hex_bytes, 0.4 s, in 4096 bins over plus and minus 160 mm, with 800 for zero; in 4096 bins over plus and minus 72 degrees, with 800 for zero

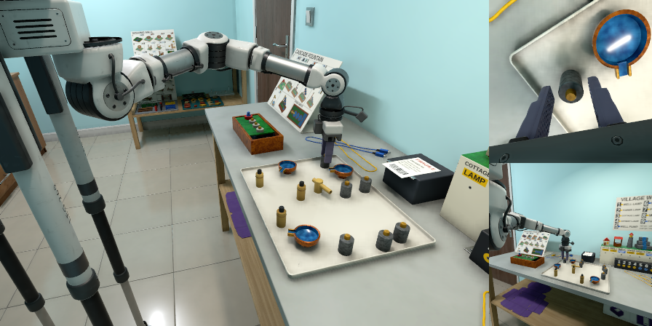R 237 418 792, -1 100 1, -6 1 -100, 41. Base. Camera 1262, -2 48 88, 100 4 0

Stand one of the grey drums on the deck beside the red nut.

80080385C800800800A09800800800
